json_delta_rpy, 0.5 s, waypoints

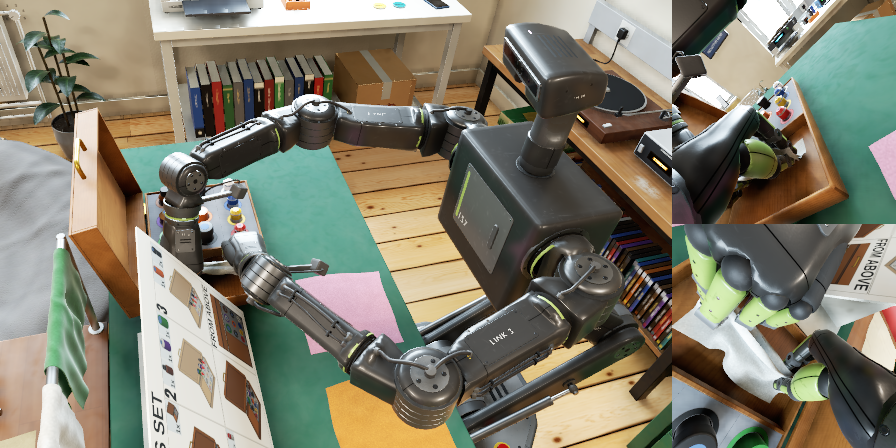R 648 -124 810, 22 -33 -92, 1 94 -33, 0, tips 14 40 125, 24 49 125, 6 50 126, -10 43 56, -22 41 51. L 525 -108 817, 10 -34 -93, 0 94 -34, 0, tips 13 -40 125, 23 -47 125, 6 -49 126, -10 -43 56, -22 -42 51. Base. Camera 633 610 1635, -27 -67 -69, -95 30 8

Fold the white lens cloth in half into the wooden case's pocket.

{"right": {"position": {"x": 0.0, "y": 11.3, "z": -2.2}, "thumb": {"thumb_x": 5.4, "thumb_y": 36.0, "thumb_z": -18.3}, "index": {"index_x": -5.4, "index_y": -17.5, "index_z": -8.1}, "middle": {"middle_x": -1.2, "middle_y": -16.8, "middle_z": -10.2}, "ring": {"ring_x": -0.1, "ring_y": 0.3, "ring_z": -0.2}, "little": {"little_x": 0.4, "little_y": 0.0, "little_z": 0.0}}, "left": {"position": {"x": 0.1, "y": 13.0, "z": -5.4}, "thumb": {"thumb_x": 6.0, "thumb_y": -35.4, "thumb_z": -18.3}, "index": {"index_x": -4.8, "index_y": 15.1, "index_z": -7.0}, "middle": {"middle_x": -1.7, "middle_y": 15.2, "middle_z": -9.4}, "ring": {"ring_x": -0.1, "ring_y": 0.5, "ring_z": 0.2}, "little": {"little_x": 0.5, "little_y": 0.3, "little_z": 0.2}}, "base": {"forward": -0.1, "left": -0.1, "turn_left": 0.0}}
